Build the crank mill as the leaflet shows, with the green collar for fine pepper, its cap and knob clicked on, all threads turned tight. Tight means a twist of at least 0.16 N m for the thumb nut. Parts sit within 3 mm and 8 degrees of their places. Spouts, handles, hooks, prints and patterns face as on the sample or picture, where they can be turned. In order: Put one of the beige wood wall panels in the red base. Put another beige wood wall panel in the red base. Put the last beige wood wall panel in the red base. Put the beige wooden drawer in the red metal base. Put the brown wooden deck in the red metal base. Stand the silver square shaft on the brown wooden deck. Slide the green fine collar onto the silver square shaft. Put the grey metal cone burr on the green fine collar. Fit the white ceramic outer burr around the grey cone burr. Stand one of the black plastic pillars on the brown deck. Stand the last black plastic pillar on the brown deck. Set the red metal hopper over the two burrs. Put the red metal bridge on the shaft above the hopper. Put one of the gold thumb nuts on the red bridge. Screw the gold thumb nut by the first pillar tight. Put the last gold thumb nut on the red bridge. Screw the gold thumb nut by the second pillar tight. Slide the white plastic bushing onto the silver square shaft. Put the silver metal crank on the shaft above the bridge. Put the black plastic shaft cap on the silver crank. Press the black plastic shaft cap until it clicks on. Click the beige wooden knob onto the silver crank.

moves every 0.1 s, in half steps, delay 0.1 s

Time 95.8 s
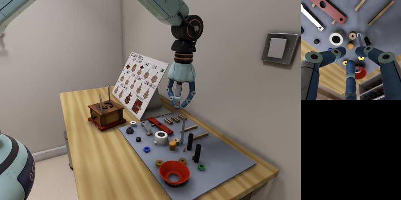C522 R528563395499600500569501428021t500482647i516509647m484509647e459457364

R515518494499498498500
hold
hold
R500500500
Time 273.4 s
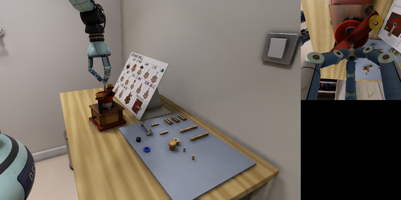C522 R451552436516597482598487514016t500487645i514508645m484509646e417440380

R499508504486500487500
R499510502
R499510498
R499510498
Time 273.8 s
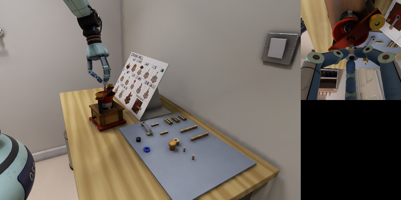C522 R451553437525593472596479516016t500486645i514508645m484509646e416443386

R500512500
R500512500
R500510500i487496495m518491489
R500508500
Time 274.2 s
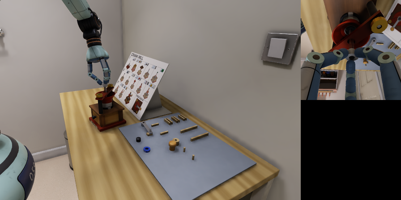C522 R451556436525593472597479516016t500486645i514508645m484509646e416444387

R500506500
hold
hold
hold
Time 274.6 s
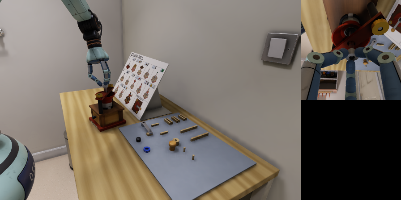C522 R451557436525593472597479516016t500486645i514508645m484509646e416445388

R500510500
R500518500
R500524500
R500524500
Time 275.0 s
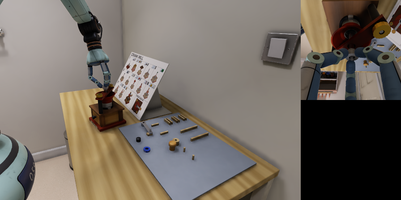C522 R451560436525593472597479516016t500486645i514508645m484509646e416446389

R500518500
R502512499
R502508499
Rm519492488
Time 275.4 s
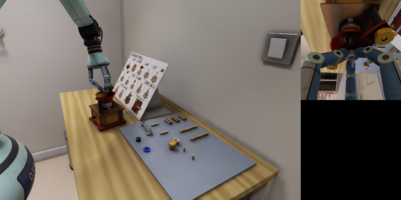C522 R451563436525593472597479516016t500487645i514508645m484509646e417447391

hold
hold
R500502500t500503499i493498497m510496495
R500500500t500501500i499500500m500500501
R500498500502500501500t500498500i502501500m498501500
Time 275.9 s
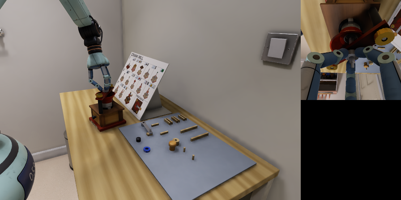C522 R451563436525593472597479516016t500486645i514508645m484509645e417447391

R502498499503500503500t500496500i504502500m496502500
R503498497506502507500t500495500i504502500m496502500
R503498497511502509500m498501500
R503494497516502512500t500496500
